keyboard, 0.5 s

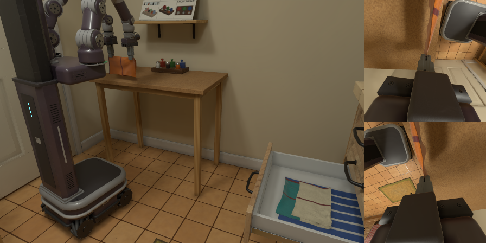R -330 232 1626, -1 100 1, 56 0 83, 2. L -483 230 1730, 0 100 1, -56 1 -83, 2. Base. Camera 1167, -1 38 92, 100 2 0

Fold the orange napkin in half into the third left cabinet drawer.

R> f1 w3 x1 L> f1 w2 x2 B 18 -14 -4.8
